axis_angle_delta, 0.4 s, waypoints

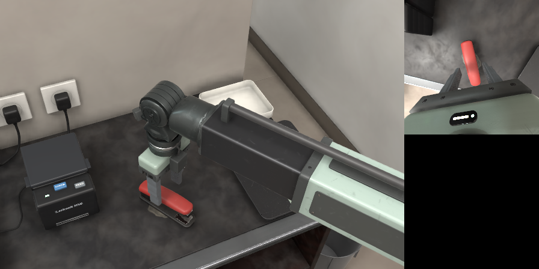R 424 -569 878, 0 0 -100, -87 -50 0, 60. Camera 633 20 1737, -30 -61 -74, -91 41 3

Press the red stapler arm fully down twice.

position: -1.8 3.2 -0.1; rotation: 0.30 0.95 -0.02 0.2; gripper: 2.3
